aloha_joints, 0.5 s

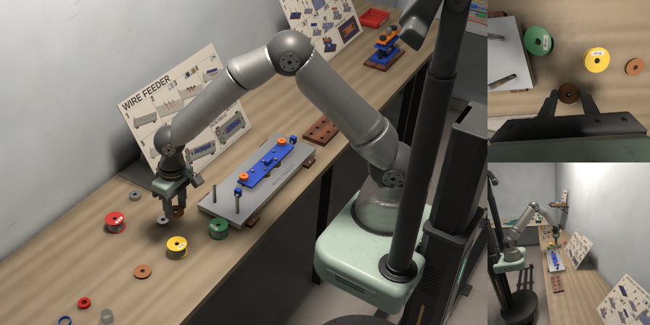R joints -26 37 8 100 -7 43 36, 496 280 74, 1 0 -100, -1 100 0, 43. Torso joints 501. Base. Camera -342 1155 1201, 45 -63 -63, -82 -58 0
[-0.451, 0.647, 0.132, 1.739, -0.117, 0.755, 0.632, 0.39, 0.501, 0.000, 0.000, 0.000]

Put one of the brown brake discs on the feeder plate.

[-0.277, 0.419, 0.139, 1.974, -0.084, 0.753, 0.455, 0.30, 0.501, 0.000, 0.000, 0.000]
